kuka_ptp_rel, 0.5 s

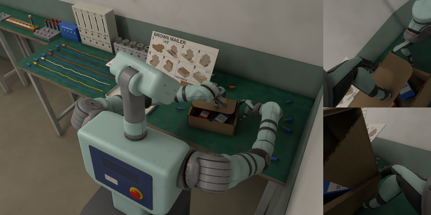R joints 52 28 -13 52 102 -72 -8, 646 -168 56, -9 52 -85, 85 49 21, 69, tips 13 -1 104, 17 80 105, 3 80 105. L joints 73 9 -51 86 52 -115 105, 553 -89 170, 20 -1 -98, -98 3 -20, 59, tips 13 -2 105, 18 -73 105, 4 -74 105. Torso joints 237. Base. Camera -354 -361 1037, 60 40 -70, 51 -86 -5

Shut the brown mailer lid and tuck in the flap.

R: PTP_REL {A1 -0.16, A2 0.18, A3 -0.06, A4 0.69, A5 -0.07, A6 -0.03, A7 0.49}
R: GRIP(67.4)
L: PTP_REL {A1 -3.13, A2 1.67, A3 -7.69, A4 2.76, A5 -10.57, A6 5.54, A7 4.33}
L: GRIP(37.2)
L: SET_thumb({thumb_x 0.5, thumb_y 4.3, thumb_z -0.1})
L: SET_index({index_x 0.0, index_y -0.4, index_z -0.3})
L: SET_middle({middle_x 0.4, middle_y 2.4, middle_z 0.0})
SET_torso({t1 -0.8})
